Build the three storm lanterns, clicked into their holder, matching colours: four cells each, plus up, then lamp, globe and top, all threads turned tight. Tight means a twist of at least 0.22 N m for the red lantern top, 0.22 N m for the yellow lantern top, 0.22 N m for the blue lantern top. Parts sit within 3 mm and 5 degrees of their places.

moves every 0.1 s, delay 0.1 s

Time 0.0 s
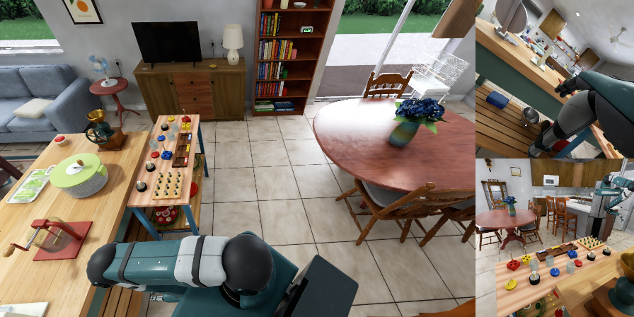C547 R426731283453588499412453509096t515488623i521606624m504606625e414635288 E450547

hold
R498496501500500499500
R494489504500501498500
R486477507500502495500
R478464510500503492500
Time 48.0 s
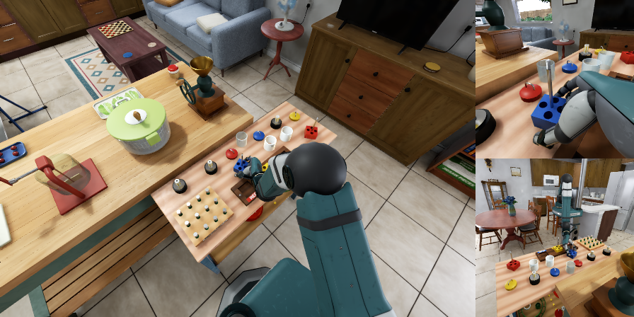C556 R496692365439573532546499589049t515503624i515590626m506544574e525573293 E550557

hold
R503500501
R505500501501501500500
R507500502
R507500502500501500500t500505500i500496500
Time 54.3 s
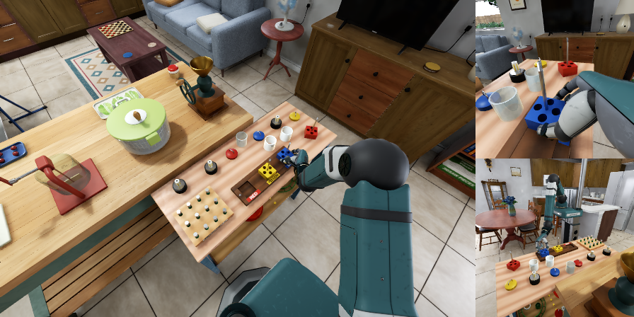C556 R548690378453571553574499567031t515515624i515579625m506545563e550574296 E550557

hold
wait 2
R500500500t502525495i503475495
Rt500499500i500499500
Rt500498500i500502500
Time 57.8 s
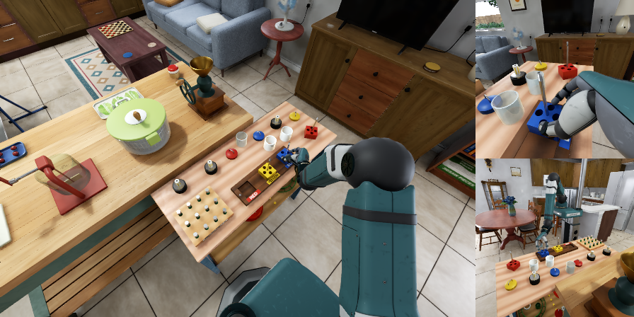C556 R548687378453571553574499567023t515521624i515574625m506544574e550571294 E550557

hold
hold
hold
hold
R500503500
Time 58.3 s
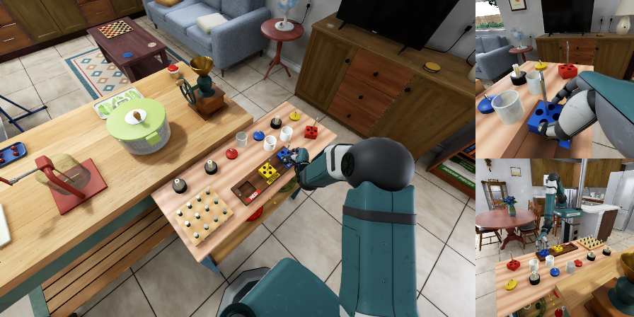C556 R548687378453571553574499567026t515519624i515575625m506543575e550571294 E550557

R500506500
R500508500
R500511500499500500500
R500515500
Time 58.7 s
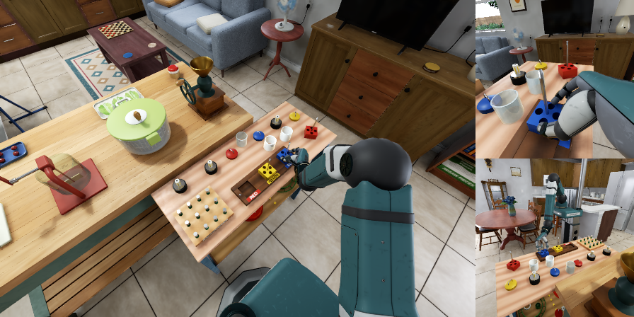C556 R548688379453570554574498567026t517518624i516575625m506544575e550573296 E550557

R500518500t496501501
R499519500i498500501
R499521499t493504500
R498520499t495507499i495500501
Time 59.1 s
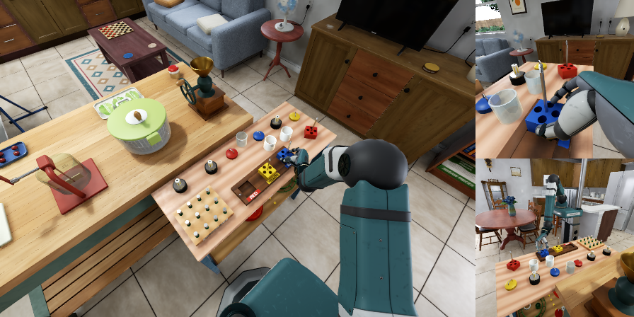C556 R549689380454569555574496567031t516513625i519574625m506544575e551575298 E550557

Rt496508499
Rt496509499i494500501
Rt496510499
Rt496511498i493500500
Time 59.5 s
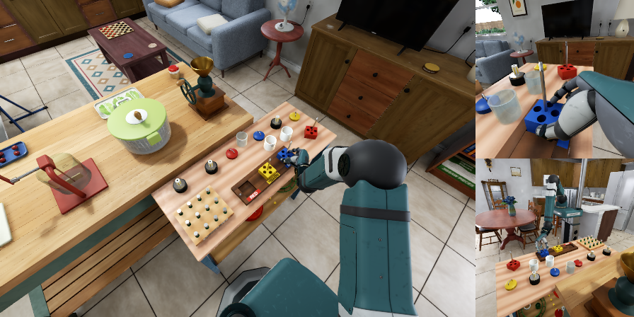C556 R549689380454569556574495567030t516514625i519575626m506544575e551575298 E550557

R496521500t496512498
R496522500t496513498i493499500
R496523499i492499500
Rt495514498i493499501
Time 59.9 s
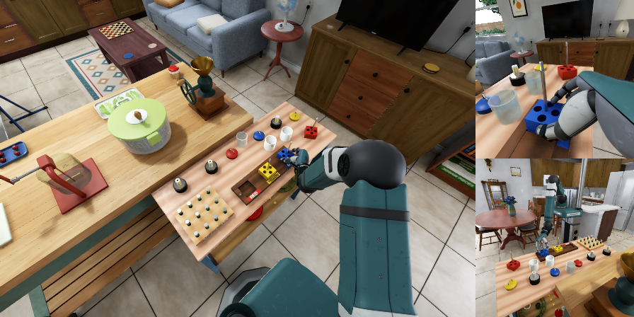C556 R549689380454569556574494567030t516514625i518575625m506544575e551576298 E550557

R497524499t496515498
Rt495516497i492499500
hold
Rt495517497
R497523500t495518497i491498499
R497520499
R497515499t495519497
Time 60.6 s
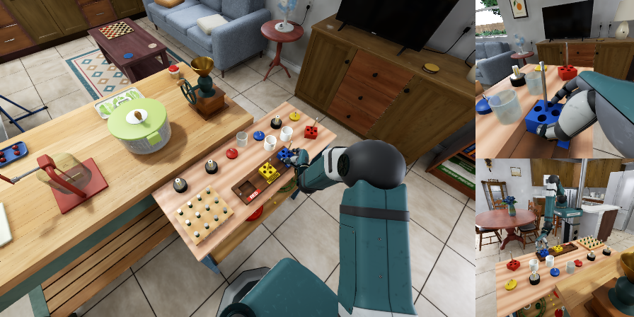C556 R550689380454569557574493567030t515515624i516576626m506544575e551576298 E550557

R497508499t496519497
R498502499t497520497i494497500
R499498499t498518496i495495499
R500496500t497510498i494500499
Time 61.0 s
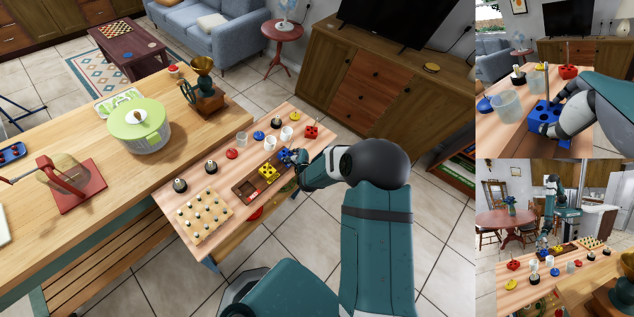C556 R549688379454570554574496568027t514519624i513578626m506544575e551573295 E550557

R500497501t497502499i494505499
Rt498499499i495505498
Rt498496500i498504499
Rt499495500i501501499
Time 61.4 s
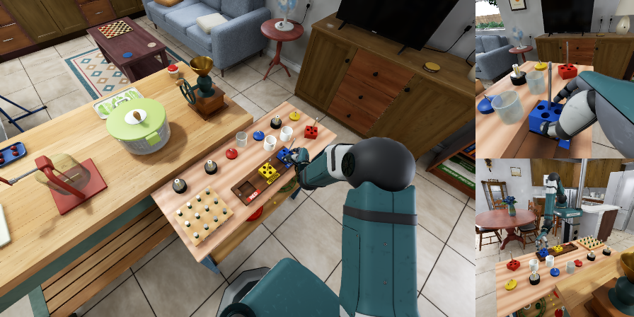C556 R548686378453571553574499567029t512520624i512585625m506544575e550571294 E550557

R499500500t500494500i502500500
Rt501493500
Rt503493500i502500500
hold
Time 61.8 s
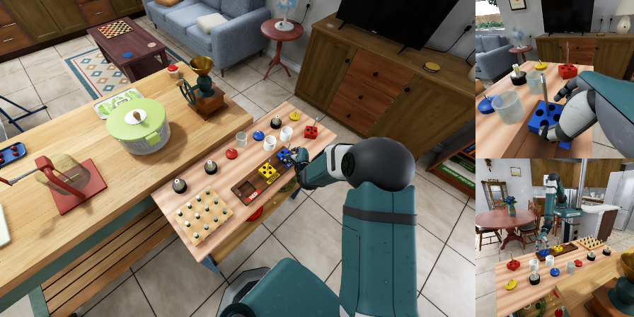C556 R548686378453571552574499567036t512514624i514585625m506544575e550571294 E550557

hold
hold
hold
R501501499
hold
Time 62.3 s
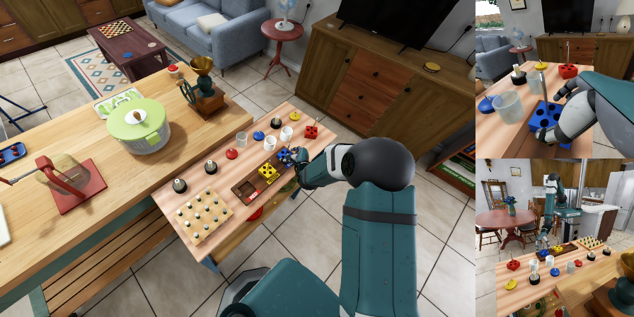C556 R548686378453571552574499567040t514509624i515585625m506544575e550571294 E550557

hold
R500500500
hold
R500504500
R500508500
R500509500
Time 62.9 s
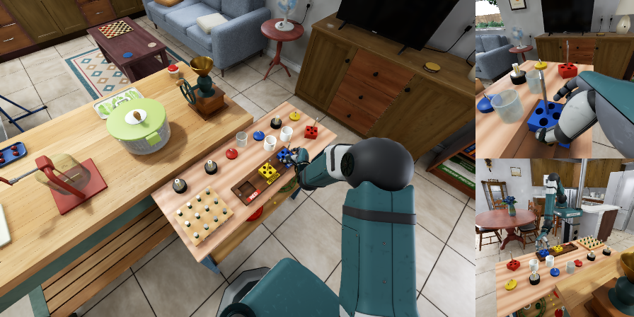C556 R548688378453571552574499567040t515509624i515585625m506544575e550573295 E550557

R500508500
R500505500
hold
hold
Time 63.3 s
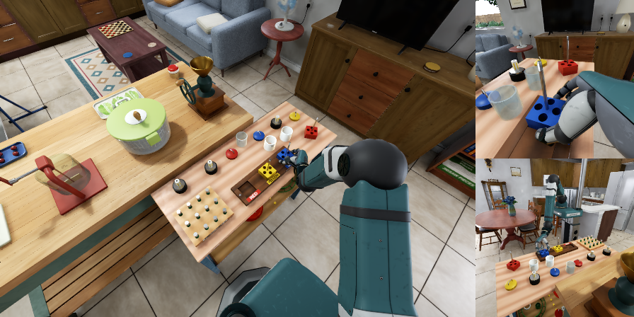C556 R548691378453571552574499567040t515509624i515585625m506544575e550574296 E550557

Rt501507500i500494500
hold
Ri500494500
Rt500500501i500499500
Rt501516498i502482498m500500498
Rt503534492i504466492m500500497
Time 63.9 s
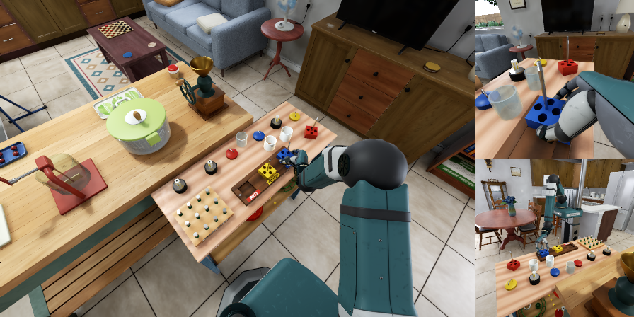C556 R548691378453571553574499567034t515513624i515581625m506544575e550574296 E550557

Rt504545484i505455484m500500497
Ri505456484m500500497
Rt504545483i504454482m500500497
Rt505545484m500500497
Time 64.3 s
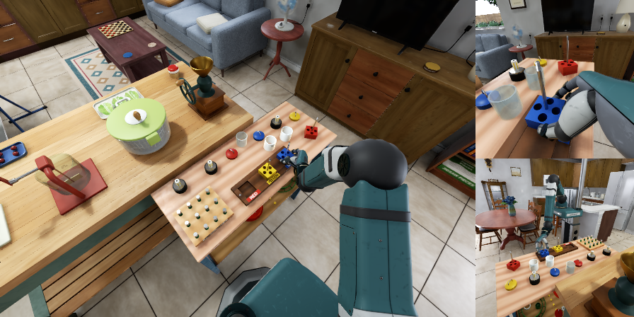C556 R548691378453571552574499567031t515516624i516580625m506544571e550574296 E550557

Rm500500497
hold
R500498500t505545483m500500497
R500496500
Rm500500497
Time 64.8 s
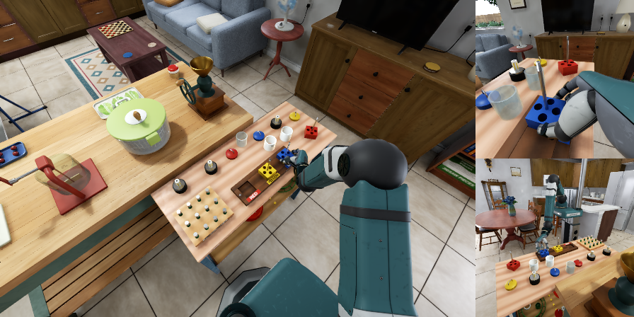C556 R548690378453571552574499567031t515516624i515580625m506544567e550574296 E550557

R500498499
hold
Rm500501499
R500499500
R500496500
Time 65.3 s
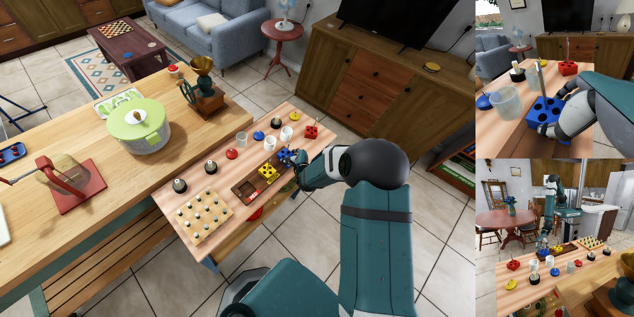C556 R548690378453571552574499567031t515516624i515580625m507544564e550574295 E550557

R500492500
R500490500
R500491500
R500495500
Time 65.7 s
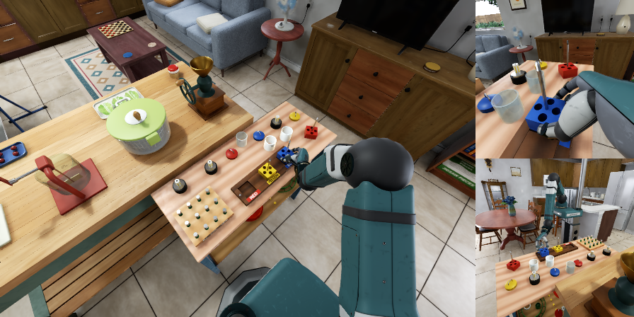C556 R548687378453571553574499567031t515516624i515580625m506545563e550571294 E550557

hold
hold
R500502499501500500500
R500504498
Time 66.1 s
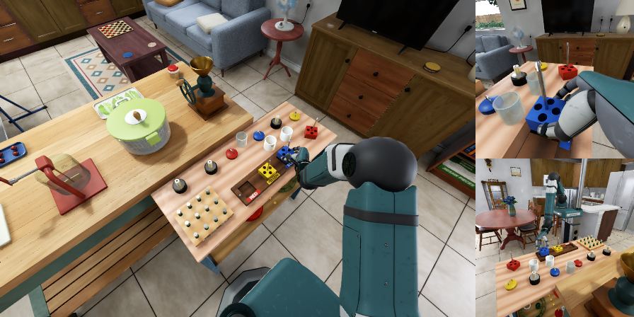C556 R548686378453571552574499567031t515516624i515580625m506545563e550570294 E550557

R500504499
R500503500
R500504500
R500506499
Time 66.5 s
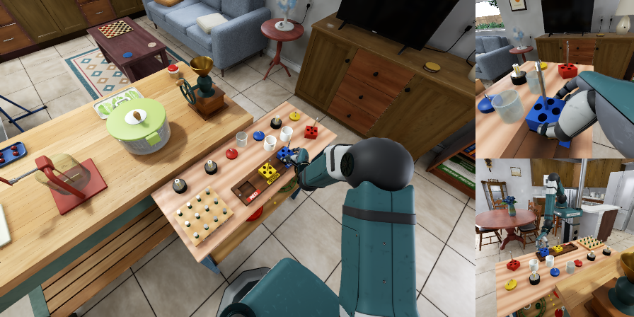C556 R548688378453571553574498567031t515516624i515580625m506545563e550572295 E550557

hold
R500501500
hold
hold
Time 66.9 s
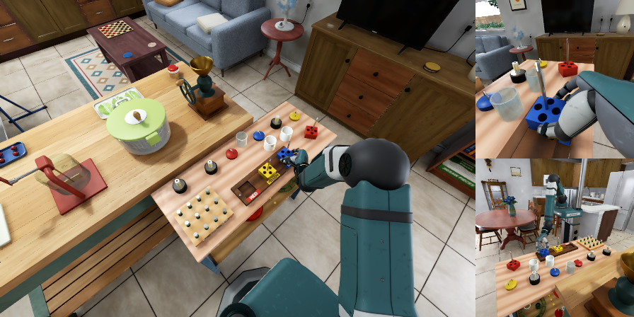C556 R548689378453571553574498567031t515516624i516580625m506545563e550573295 E550557

R500501499
R500502499501500500500
R500503500
R500503500
hold
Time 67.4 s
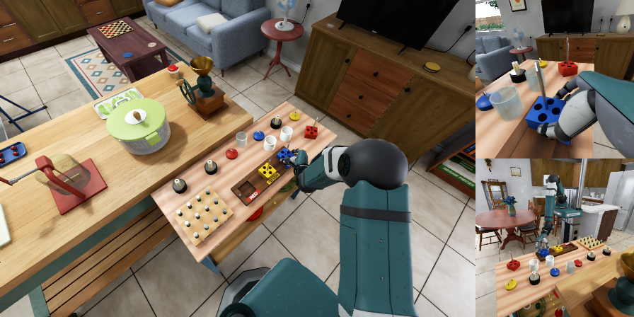C556 R548690378453570554574498567031t515516624i516580625m506545563e550574296 E550557

hold
hold
R500500500t502524495i502475495
Rt500499500i500499500
Rt500498500i500502500
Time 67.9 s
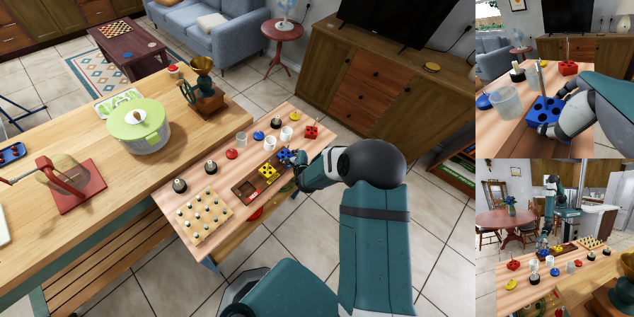C556 R548690378453570554574498567031t515516624i515580625m506545563e550575296 E550557

Rt500497500i500504500
Rt500490499i500508500m500499503
Rt500492500i500508500m500500506
R500496499t500496500i500503500m500499507
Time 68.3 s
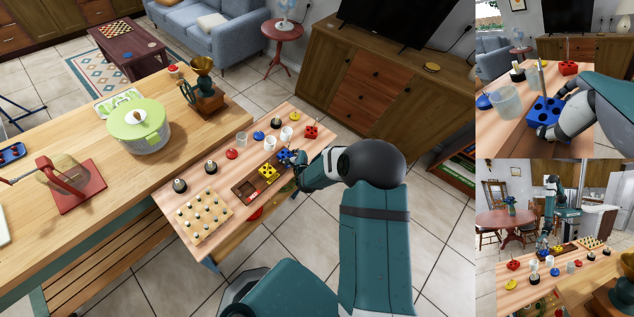C556 R548690378453570554574498567039t515511624i515586625m506544564e550575296 E550557

R500492499t500501500i500496500m500500506
R500490500m500500505
R501491500t500502500
R501495500
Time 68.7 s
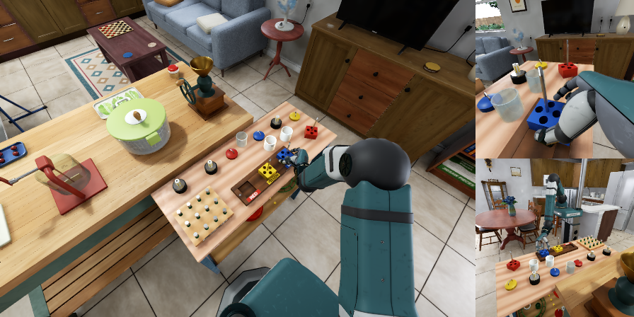C556 R548688378453570554574498567043t515507624i515586625m506544572e550573295 E550557

Rm500500501
hold
Rt500510500i500490500
Rt501511500i501489500m500500499
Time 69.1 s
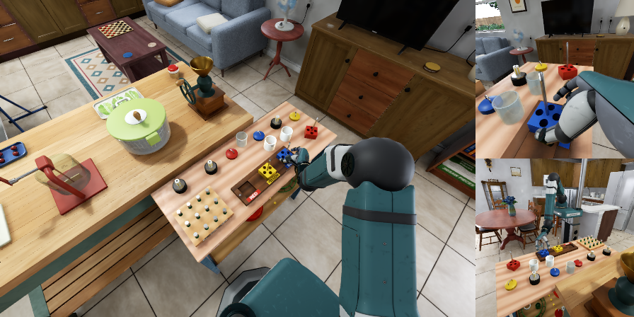C556 R548686378453570554574498567041t515509624i515585625m506544574e550571294 E550557

Rt500503500i500497500m499500500
R500501500t500502500i500497500
Rt500504500i500493499
Rt501523495i502475494m501500498
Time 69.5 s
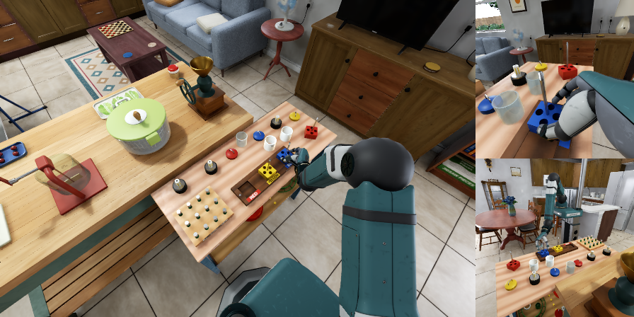C556 R548687378453570554574498567027t515517624i516575625m506544574e550572294 E550557

Rt500505499i500494499m501500500
R499500499t500498500i500501500m500500501
Ri500501500
hold
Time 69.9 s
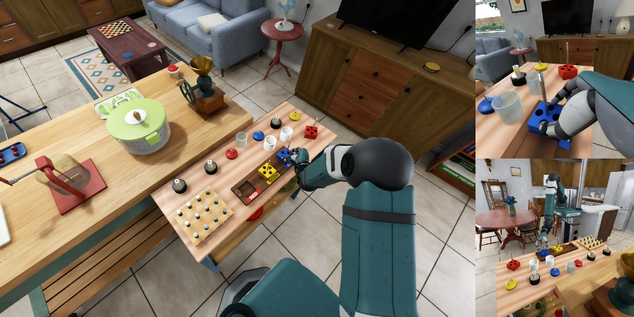C556 R548687378453570554574498567024t515520624i515575625m506544574e550572294 E550557

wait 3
Ri499499500
R500501500
R500504500
R500507500
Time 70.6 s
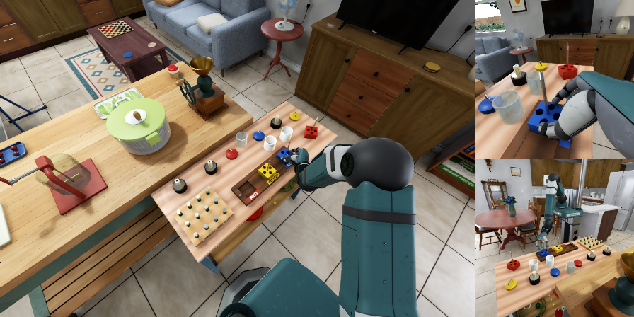C556 R548687378453570554574498567026t515519624i515576625m506544574e550572295 E550557

R500510499i500498500
R500513499t499501500
R499516500t498508499i500492499m500500499
R499518500m500500497
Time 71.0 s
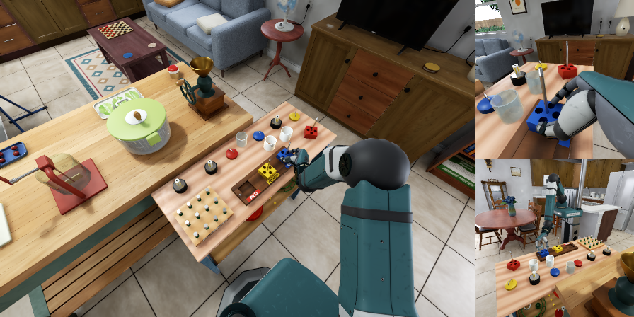C556 R548688379453569555574496567027t519517624i516576625m506544574e550574297 E550557

R499521500
R498521500t496510499i498492499m500500497
Rt495511499i498491499m500500497
Rt495513499i498490499
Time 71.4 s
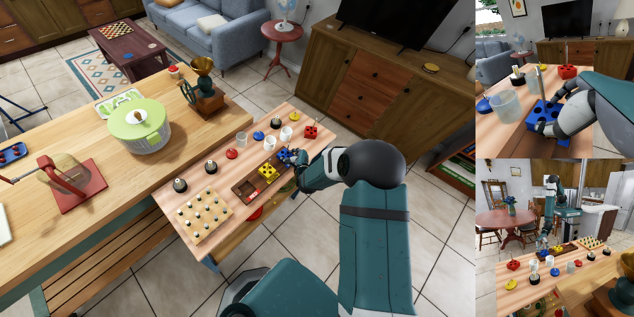C556 R549689380454568556574495567027t521517624i518574625m506544571e551576298 E550557

Rt495513498
Rt495514498i498489499
R497521501t494514498i498488498
R497522500t493512498i498487498m500500499
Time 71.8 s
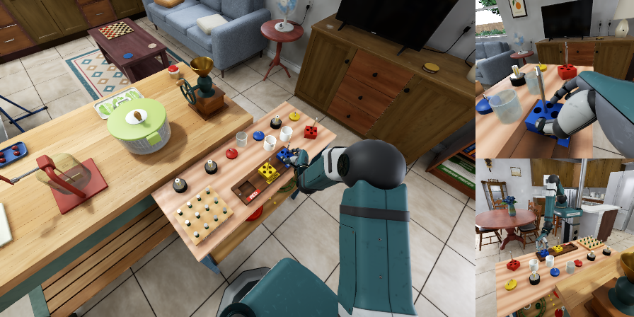C556 R549689380454568557574495567023t523521624i519574625m506544569e551576298 E550557

R497523500t493513498i498486498m500500498
R497524500t494514497i499485497
R497525500t494515497i499484497m501500497
Rt493514497i498485497
R496524501m500500497
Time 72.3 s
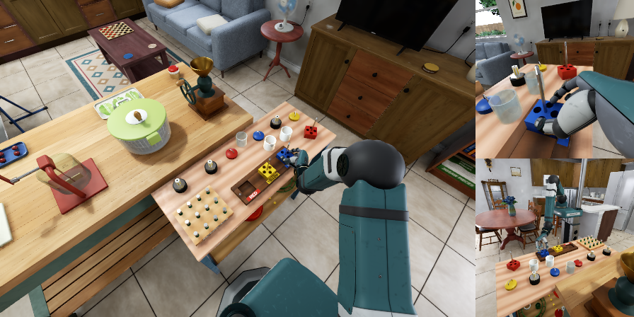C556 R549689380454568557574494567023t524521624i519574625m506544566e551576299 E550557

Rm500501498
Rt493515497i498483497m500501498
R497521501t493518496i498480496
R497517501
R497511501
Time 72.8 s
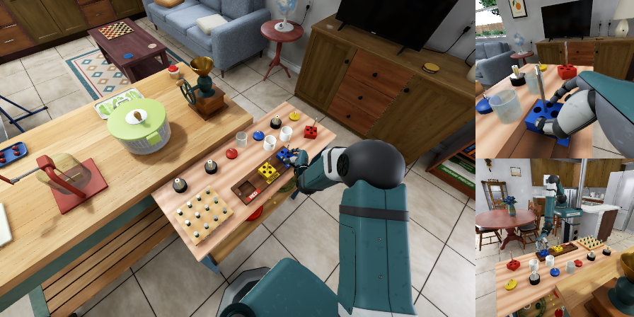C556 R549689379454568557574495567023t523521624i519574625m507545563e551576298 E550557

R497504501t494517496i499482496
R497499500t494514497i499485497
R497495499t495510498i499489498
R498494499t496508499i500491499m500500501
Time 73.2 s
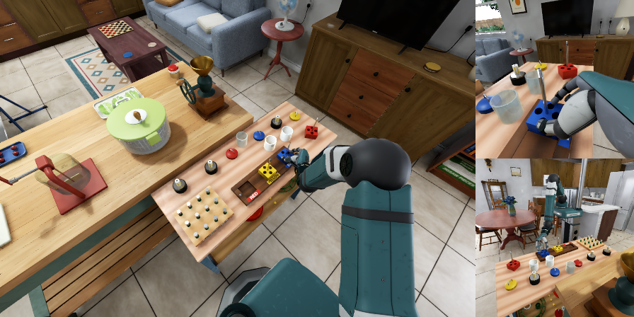C556 R549688378453570554574497567023t519521624i516574625m507545563e551573295 E550557

Rt497499500i500498500m500499505
Rt498490500i500507500m500501507
Rt499487500i500512500m500499509
Rm500499507
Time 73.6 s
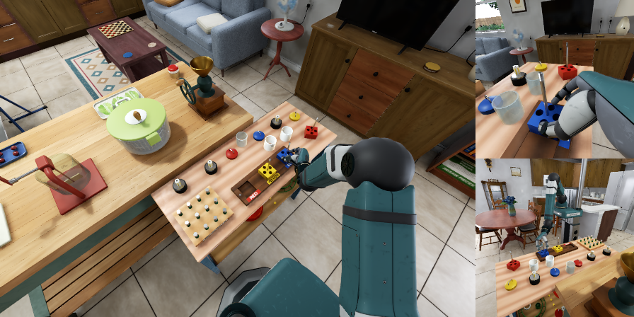C556 R548686378453570554574498567029t515517624i515577625m507545569e550572295 E550557

Ri500505500
hold
hold
hold
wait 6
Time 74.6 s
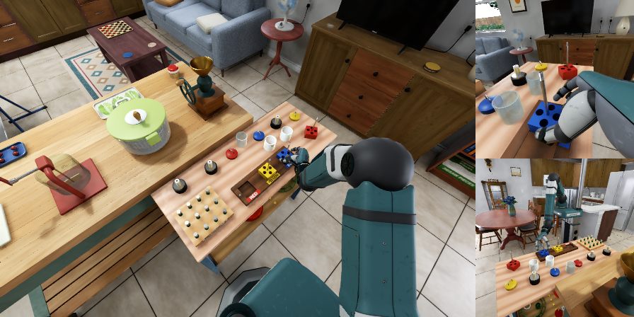C556 R548687378453570554574498567040t515509624i515585625m507543574e550572294 E550557

hold
R500502500
R500506500
R500508500
R500509500
R500507500
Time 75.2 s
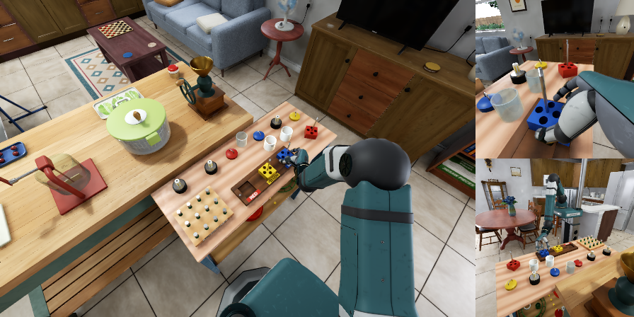C556 R548689378453570554574498567040t515509624i515585625m507543574e550574296 E550557

hold
hold
Rt500507500i500495500
hold
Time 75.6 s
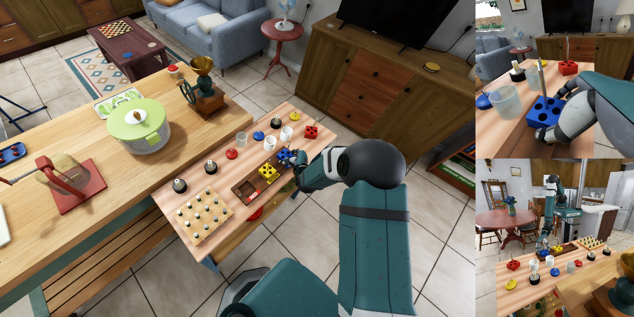C556 R548691378453570554574498567040t515509624i515585625m507543574e550575296 E550557

Ri500495500
Rt500504500i500501500
Rt500507500i500491500m500500499
Rt502525495i502473495m500500497
Rt504540487i505457487
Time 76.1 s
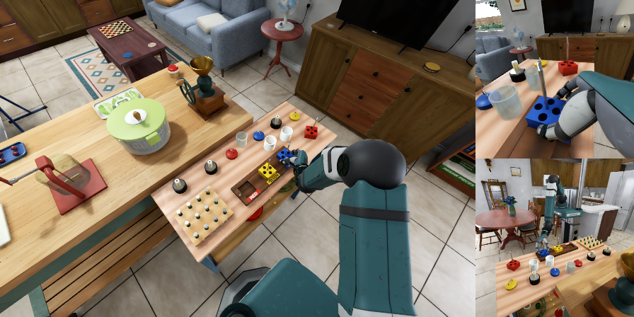C556 R548691378453570554574498567032t515516624i515582625m507543574e550575296 E550557

Rt505544484i506455484m500500497
Rt504544484i504453483m500500497
Rm500500497
Rt504544483m500500497
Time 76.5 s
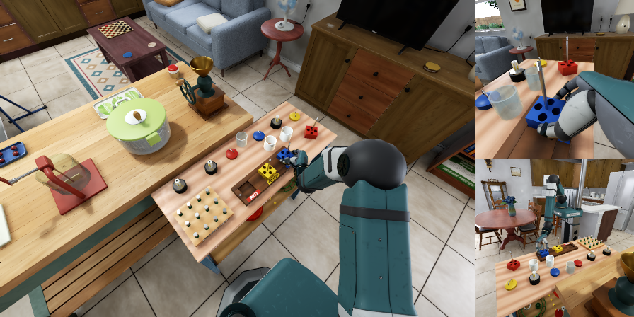C556 R548691378453570554574498567030t515517624i514581625m507543570e550575296 E550557

Rm500500497
hold
Rm500500497
R501499500
R501498500
